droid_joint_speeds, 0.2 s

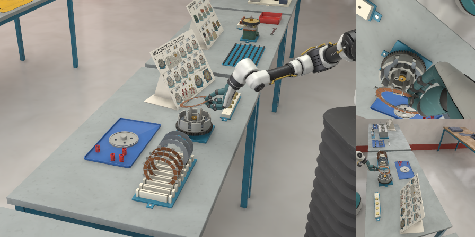R joints -16 60 110 30 -60 -121, 433 -539 172, 82 -47 -32, -23 23 -94, 0, tips 15 39 124, 24 52 126, 6 52 126, -10 43 56, -22 42 51. Torso joints 448. Base. Camera 890 1239 1054, -16 -87 -47, -98 18 1

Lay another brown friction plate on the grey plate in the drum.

[-0.17, -0.13, -0.11, -0.41, 0.22, -0.19, 1.00, 0.000, 0.000, 0.000, 0.000, 0.000, 0.000, 0.000, 0.000, 0.000, 0.000, 0.000, 0.000, 0.000, 0.000, 0.000, 0.000, 0.000, 0.000, 0.00]
